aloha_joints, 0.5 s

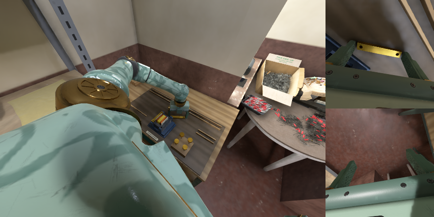R joints 66 47 -77 122 108 -115 110, 370 -187 976, 0 -1 -100, 0 100 -1, 110. L joints 64 67 -93 92 95 -71 -75, 408 419 849, 1 0 -100, 83 -56 1, 102. Torso joints 402. Base. Head 60 48. Camera 85 68 1437, 34 58 -74, 86 -51 0
[1.121, 1.161, -1.618, 1.603, 1.660, -1.232, -1.313, 0.93, 1.154, 0.826, -1.339, 2.134, 1.877, -1.999, 1.918, 1.00, 0.402, 0.000, 0.000, 0.000, 1.039, 0.835]

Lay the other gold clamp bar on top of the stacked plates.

[1.124, 1.163, -1.618, 1.611, 1.651, -1.237, -1.300, 0.78, 1.154, 0.826, -1.339, 2.133, 1.877, -1.999, 1.918, 1.00, 0.402, 0.000, 0.000, 0.000, 1.038, 0.835]
